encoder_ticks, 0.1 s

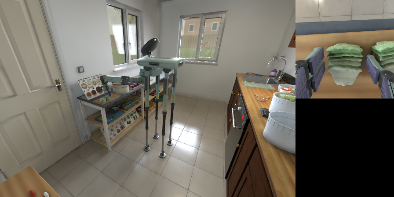R joints -93 104 93 101 76 90 -5, 581 343 841, -9 0 -100, 3 100 0, 68. Torso joints 604. Base. Camera -628 1330 1467, 47 -78 -41, -86 -52 -1
988,3235,3102,3196,2912,3071,1990,68,604,0,0,2048

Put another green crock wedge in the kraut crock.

988,3235,3101,3196,2912,3072,1990,40,604,0,0,2048
